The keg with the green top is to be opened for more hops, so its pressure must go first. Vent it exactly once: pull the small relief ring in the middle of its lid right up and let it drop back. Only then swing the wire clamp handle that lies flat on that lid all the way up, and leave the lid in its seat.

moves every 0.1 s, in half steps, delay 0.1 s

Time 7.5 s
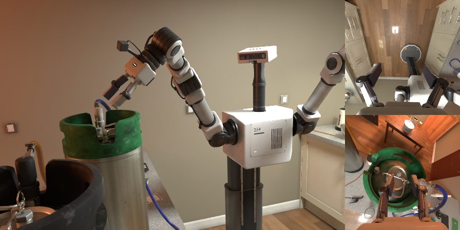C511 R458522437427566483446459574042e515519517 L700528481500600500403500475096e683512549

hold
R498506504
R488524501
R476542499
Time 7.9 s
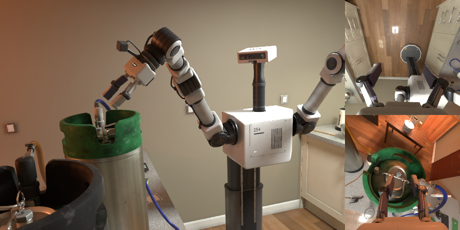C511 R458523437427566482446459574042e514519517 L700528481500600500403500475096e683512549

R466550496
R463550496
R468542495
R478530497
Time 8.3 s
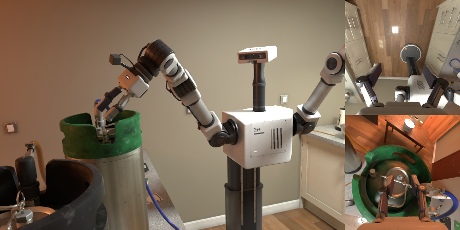C511 R452532436427566483446459574042e509522518 L700528481500600500403500475096e683512549

R486518501
R492508503
hold
R494506502502502499460
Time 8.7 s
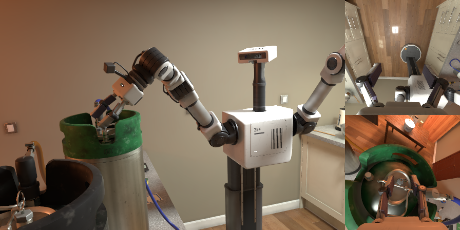C511 R449536435426565482446459574042e506523518 L701528482500600500403500475096e683512549

R494506502502502499460
R495506504502502499460 L497500502
R500502503
hold
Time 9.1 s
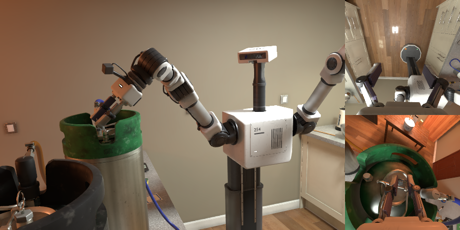C511 R448536435427566483446460574022e506524517 L700528481500600500403500475096e683512549

R499496506 L501500504
R499488508
R499482511
R498476514500500503500
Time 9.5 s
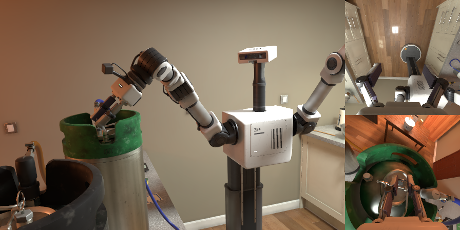C511 R448536435427567483446460574021e506524517 L700529481500600500403500475096e683512549

R497474515
R498474517
L501498512
hold
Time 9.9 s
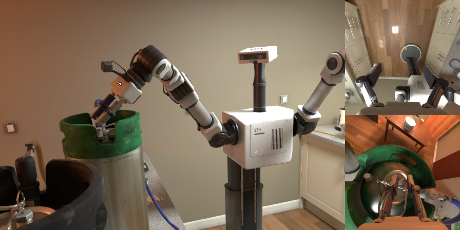C511 R448535435428567483445459573021e506524518 L700529481500600500403500475096e683511550

hold
R500482513498502504528
R505482509 L501498512
R517476512503498510500
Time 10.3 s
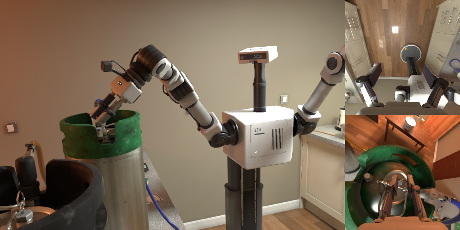C511 R448535435428567483445460573021e506523518 L700529481500600500403500475096e683511550

R539478510511494514500
R568464512524488524500 L503504500
R595450517535482531500 L506504498
R610444526543478538500 L507504499
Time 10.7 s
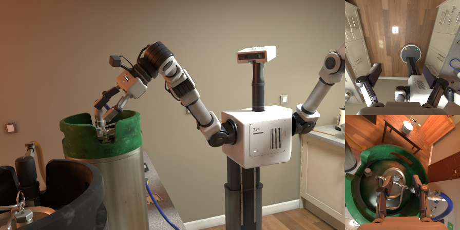C511 R453529437423562485446450568050e510520519 L700528482500600500403500475096e683512549

R610450533546478542500
R597476538550480544500 L499498508
R579506535552482543500
R553540525553486542500
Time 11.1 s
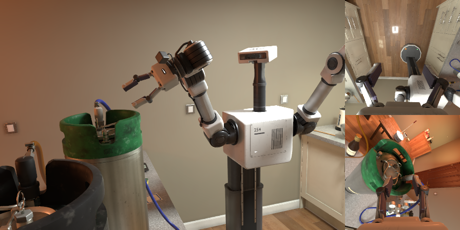C511 R474521441410542488457420541050e520511526 L701528481500600500403500475096e683512549

R532560515552490543500 L498500501
R516564508545494541500
R504554505536496533500
R498536507523498523500
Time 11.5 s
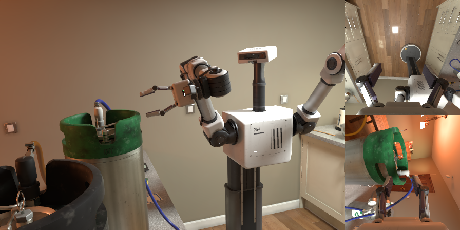C511 R481530444402518491481402509050e522510527 L700528481500600500403500475096e683512549

R496518508513498513500
R499506508
hold
hold
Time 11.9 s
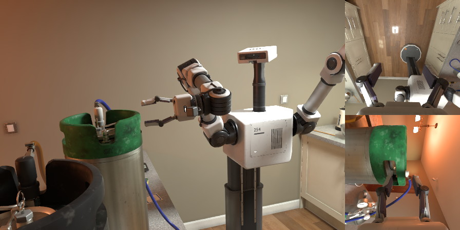C511 R481536445401508491492400497050e519512526 L700528481500600500403500475096e683512549

hold
hold
hold
hold
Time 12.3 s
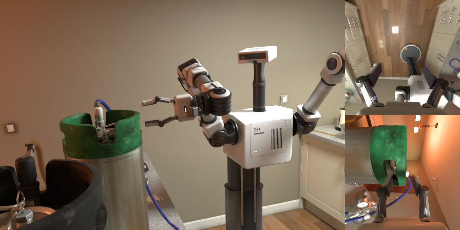C511 R481536445401508491492400497050e519512525 L700528481500600500403500475096e683512549

R499496506
hold
hold
hold
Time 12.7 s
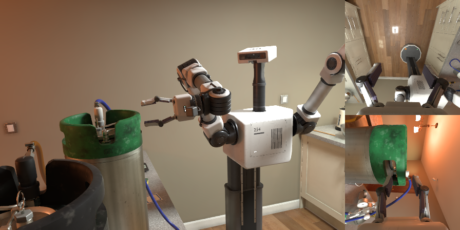C511 R481536445401508491492400497050e519512525 L700528481500600500403500475096e683512549

R489500499500502500500
R472500497500504500500
R456502496
R450502498500502500500
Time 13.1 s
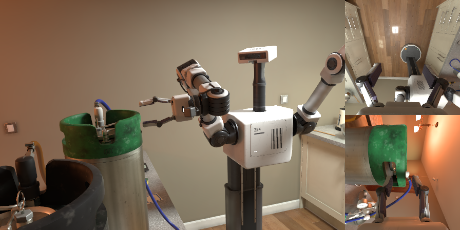C511 R478536444401509492492400497050e518513524 L701528481500600500403500475096e683512549

R450502501
R457500503
R470500504
R484498502500500503500
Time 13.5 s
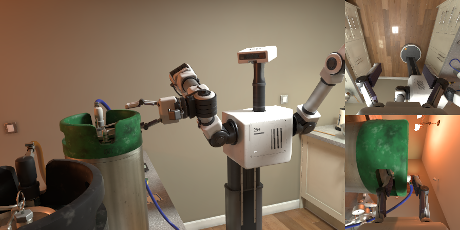C511 R469537443401509493491400497050e511516524 L700528481500600500403500475096e683512549

R497494502494500518500
R505490503489500531500
R504486505490500526500
R498478504
